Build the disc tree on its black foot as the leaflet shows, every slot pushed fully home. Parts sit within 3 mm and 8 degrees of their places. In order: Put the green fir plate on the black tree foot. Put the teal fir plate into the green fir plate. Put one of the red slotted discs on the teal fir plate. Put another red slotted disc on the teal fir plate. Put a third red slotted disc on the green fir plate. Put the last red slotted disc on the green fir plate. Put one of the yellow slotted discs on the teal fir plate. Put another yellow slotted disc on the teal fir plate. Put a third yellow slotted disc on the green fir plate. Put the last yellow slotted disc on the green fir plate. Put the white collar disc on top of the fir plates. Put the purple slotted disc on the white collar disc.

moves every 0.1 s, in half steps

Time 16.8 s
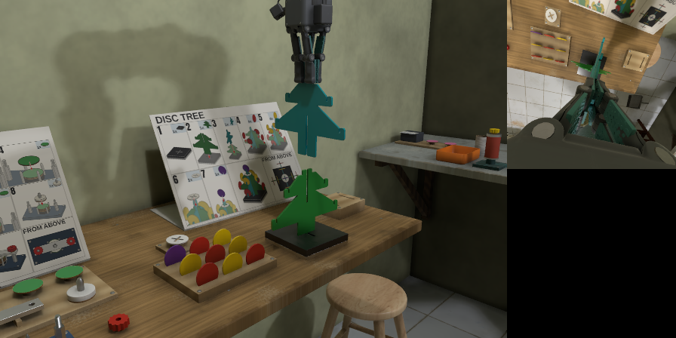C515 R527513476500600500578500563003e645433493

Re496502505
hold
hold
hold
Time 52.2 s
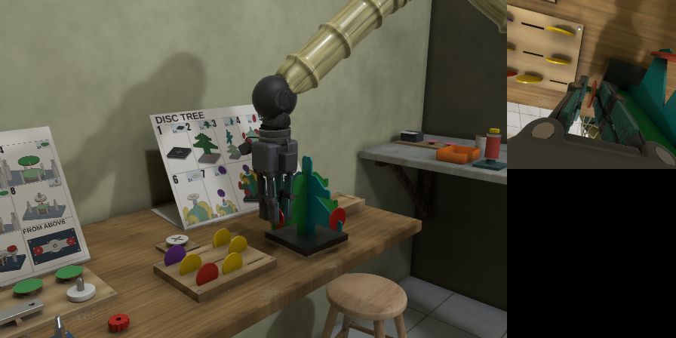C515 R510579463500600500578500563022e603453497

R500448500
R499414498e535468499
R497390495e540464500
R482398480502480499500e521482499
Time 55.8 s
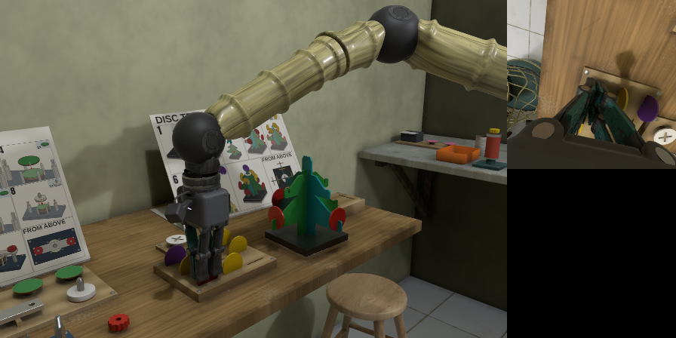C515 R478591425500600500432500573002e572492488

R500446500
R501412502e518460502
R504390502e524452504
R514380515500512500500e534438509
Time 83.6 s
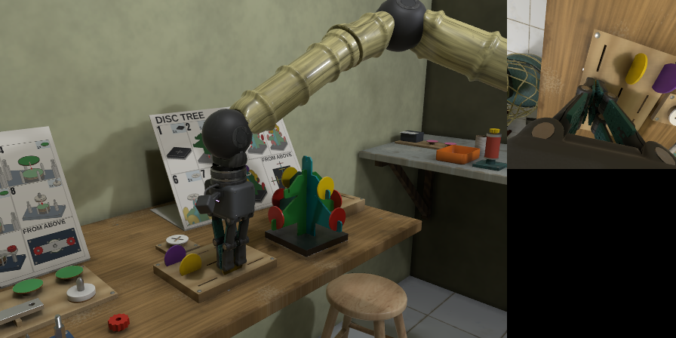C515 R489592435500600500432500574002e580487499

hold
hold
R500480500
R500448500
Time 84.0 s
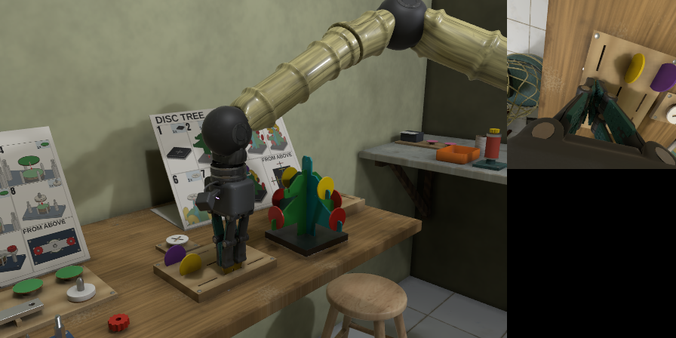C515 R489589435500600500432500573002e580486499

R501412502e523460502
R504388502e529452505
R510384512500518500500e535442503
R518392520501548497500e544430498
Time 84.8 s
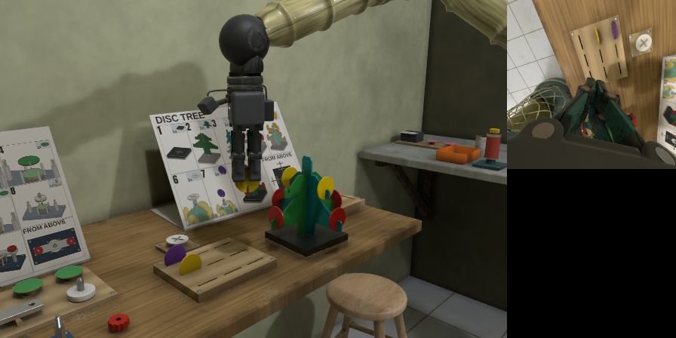C515 R497552445499600500490500599002e598460500

R543474548501572497500e552448502
R543482551501572497500e553450501
R547486553499572498500e554450498
R548486555500572500500e557450499
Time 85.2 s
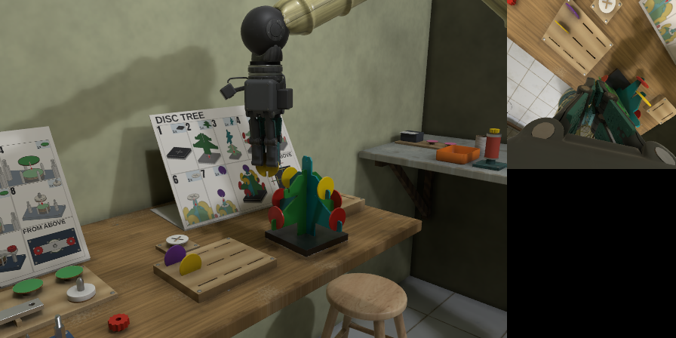C515 R507548457500600500543501590002e609449500

R552498557502572499500e554456498
R555516562501570497500
R542534549499552498500
R521546525500526500500
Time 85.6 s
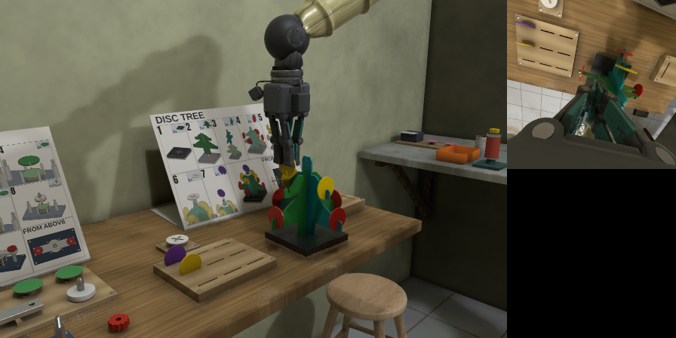C515 R517553468500600499577501564002e620441500

R504542507
R499520498
hold
R502498499500500500500
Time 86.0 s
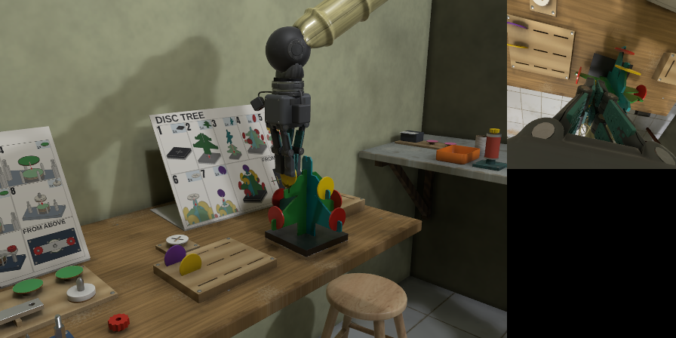C515 R517557468500600500578500563002e618442500

hold
hold
hold
hold
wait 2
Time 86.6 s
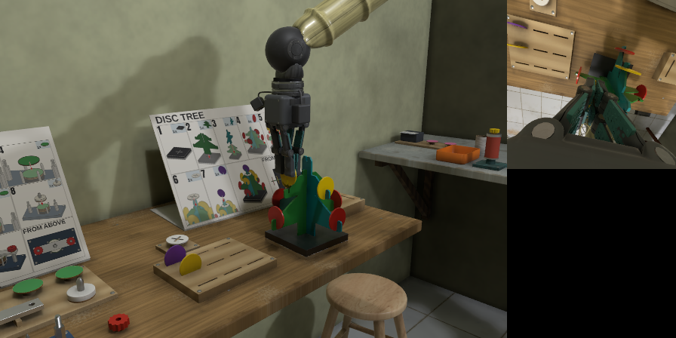C515 R517557468500600500578500563002e618442500

R500502500
R500504500
R500508500
R500510500
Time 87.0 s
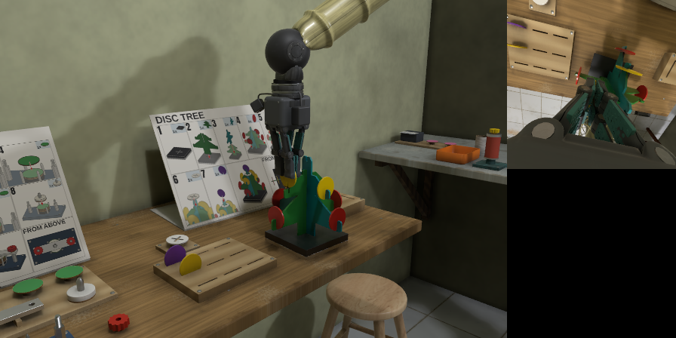C515 R517558468500600500578500563002e618442500

R502510499
R502510499
R500510500
R500512500e494506506
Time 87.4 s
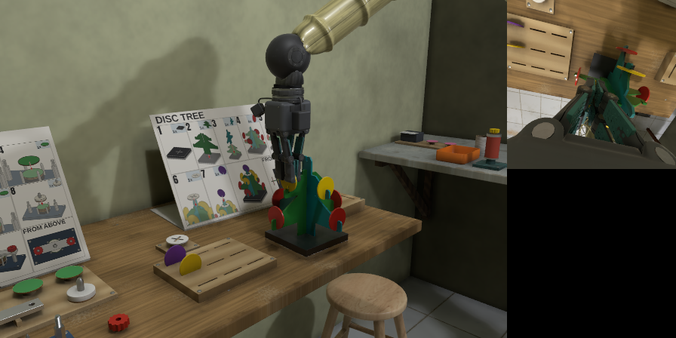C515 R517560468500600500578500563002e617443499

R500512500e494506506
R500510500e495504503
R499510498e496504501
R499510498
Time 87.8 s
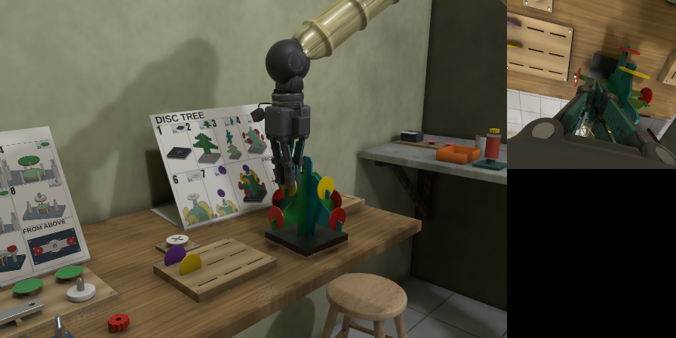C515 R517563468500600500578500563002e616444500

R500510500
R500510500
R500508500
hold
hold
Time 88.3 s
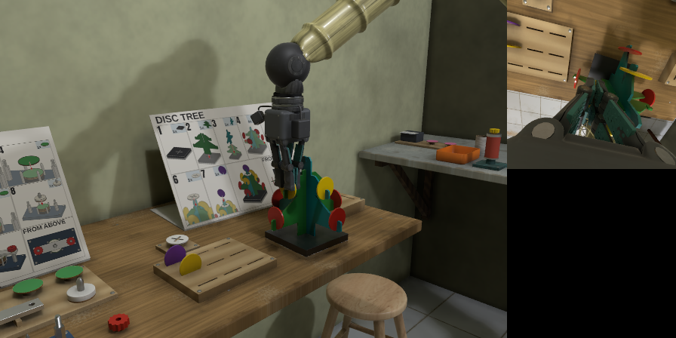C515 R517564468500600500578500563002e615444500

R500500500
hold
hold
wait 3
R503500501500500500516
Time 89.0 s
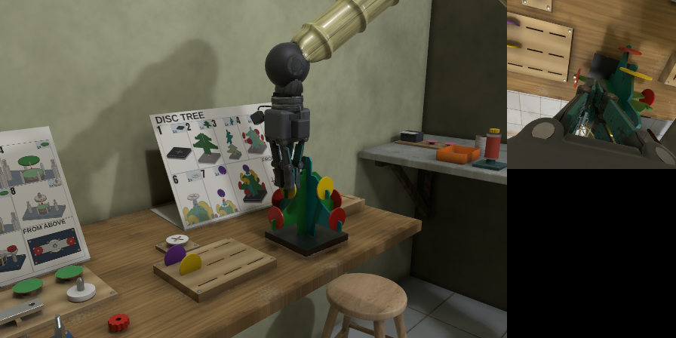C515 R517564468500600500578500563002e615444500

hold
R500500500
hold
R499484498
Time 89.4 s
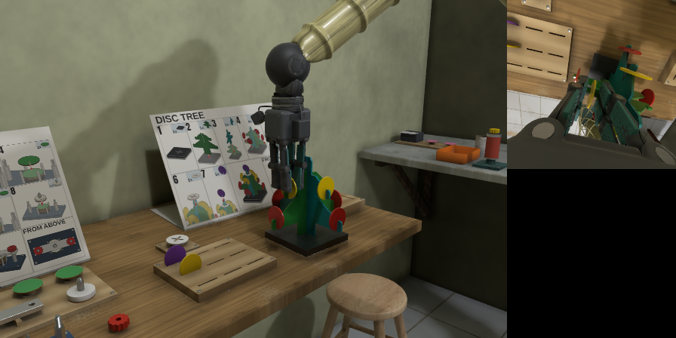C515 R517564468500600500578500563022e615444500

R500452500
R495420496500496500500
R485398488500486500500e523482499
R461420473500468500500e494504502
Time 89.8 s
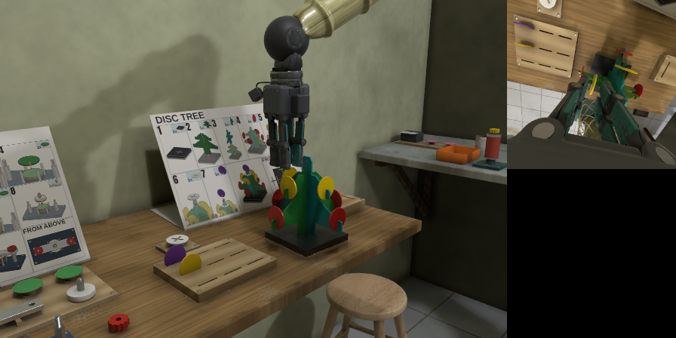C515 R515549467500600500575500566022e620440499

R433468456500448500500e450536500
R416514445500434500500e420562498
R418532444500428500500e416570495
R427532450500428500500e420570495
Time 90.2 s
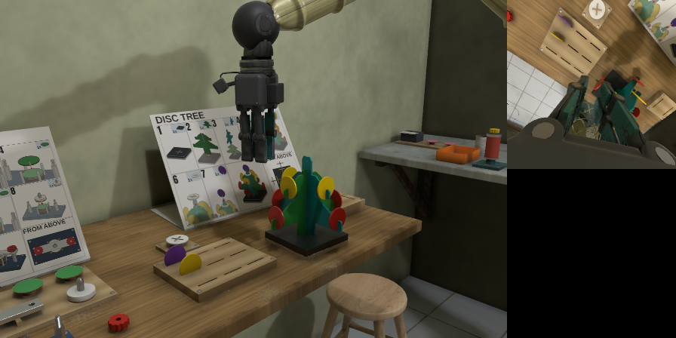C515 R500547456500600500539500592022e606451499

R432530451501428502500e426570493
R431534452499426503500
R429536451498426501500
R431536452498428501500
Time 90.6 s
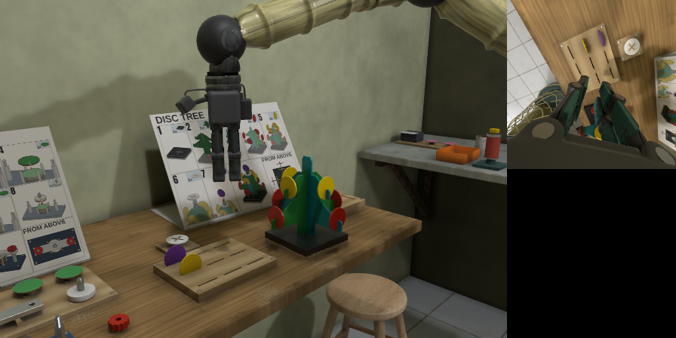C515 R485553446501600500486500599022e591466496

R429544451499428503500e433578470
R435564452499430503500e435584471
R446592461501436502500e440588475
R464612474501454502500e453580483
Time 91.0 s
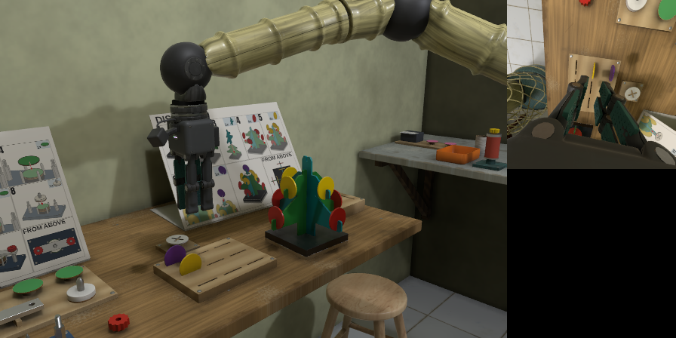C515 R472567437501600500439501580022e577484489

R482620488499478503500e469566496
R497608495e481550503
R502584499e486538504
R502552499e492524503
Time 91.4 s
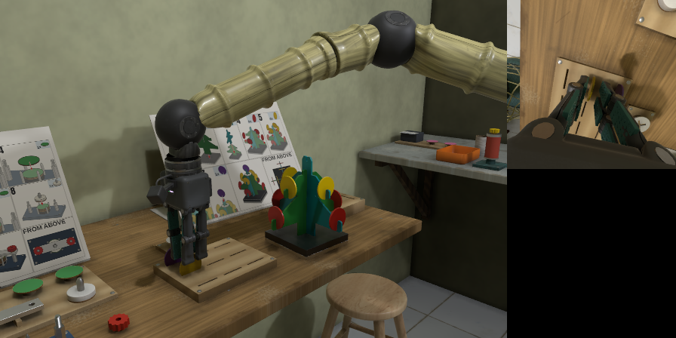C515 R469589435501600500432500573022e571496489

R502522499e497510502
hold
hold
hold
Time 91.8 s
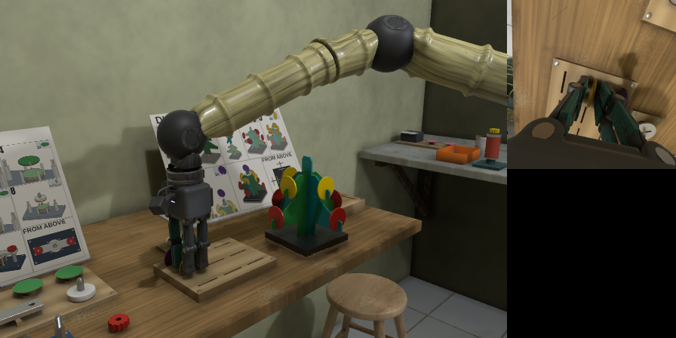C515 R470592435500600500432500573022e571497489

R498500501500500500478
hold
hold
R502500499
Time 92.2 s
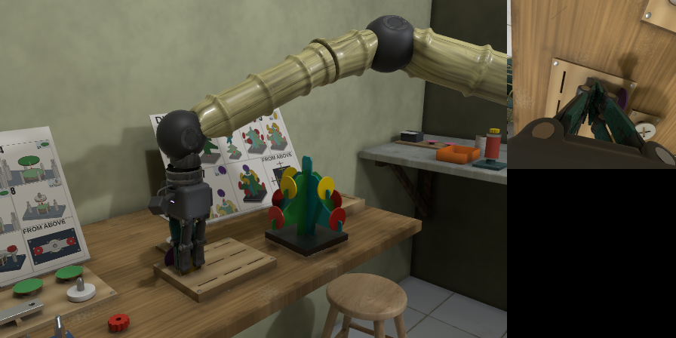C515 R469592435500600500432500573002e571497489

hold
hold
R500484500
R500456500
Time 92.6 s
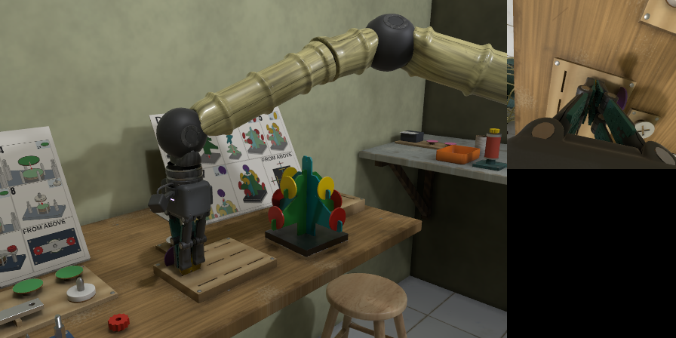C515 R469589435500600500432500573002e571496489

R501422502
R503394501e519454500
R512384507500508500500e527444504
R524386518500522500500e538432511
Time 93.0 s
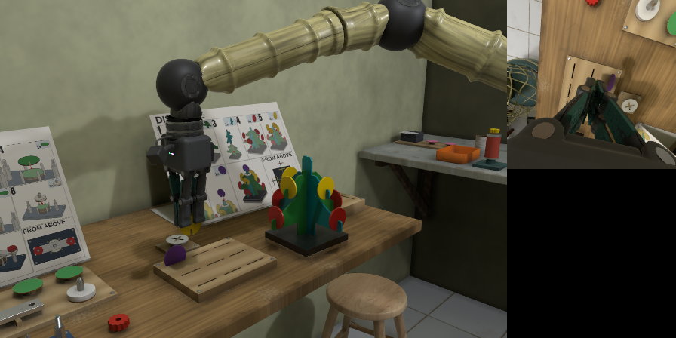C515 R471567436499600500435499576002e576486489

R543394529499536498500e550424525
R563410545501548497500e563420538
R578432557501556497500e576418546
R590454565499562498500e585420550
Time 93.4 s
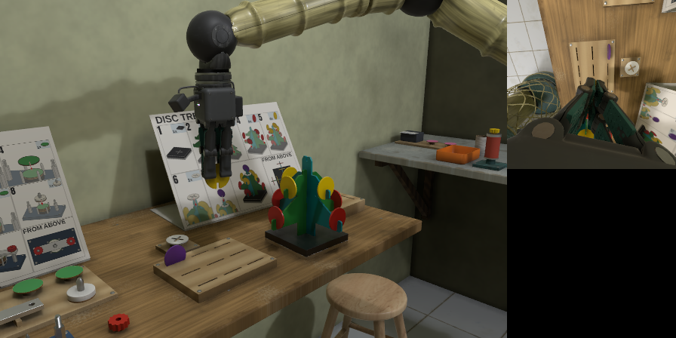C515 R485550446499600500467499594002e589469496

R595468569499568498500e589424549
R597476568499570498500e592430542
R597480568501570497500e591432534
R596480571499570496500e594436527
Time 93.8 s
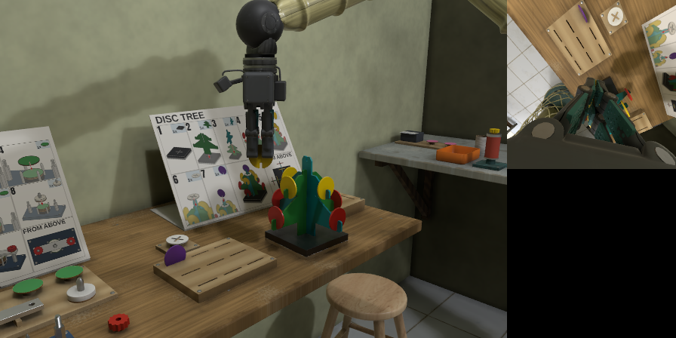C515 R505545461499600500518500598002e609453506

R596478571499570496500e597438520
R598480570499568498500e599442516
R598484570501562497500e600446514
R599492571501558497500e597454513
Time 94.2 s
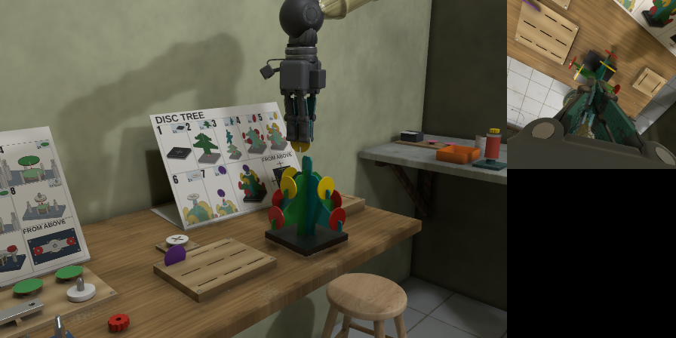C515 R526541476499600500561500579002e630440510

R585520561501548497500e575470513
R564558547501536497500e538488511
R537580528501522497500e504502507
R515572512502510499500e483508504
